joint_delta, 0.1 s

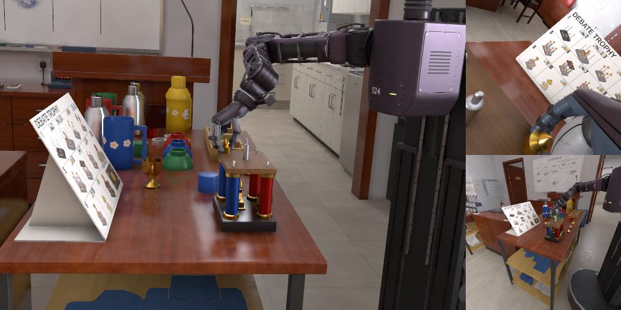R joints 82 62 -101 130 37 -72 85, 453 -194 928, 1 0 -100, 100 -10 1, 15, tips 5 23 103, 21 50 106, 9 51 105, -9 35 47, -18 35 43. Torso joints 682. Base. Camera 1051 1065 1245, -43 -87 -23, -90 43 5

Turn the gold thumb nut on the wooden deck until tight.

R501498500502503496502501t499499500i499502500m500502500r500500500l500499501 B500500500
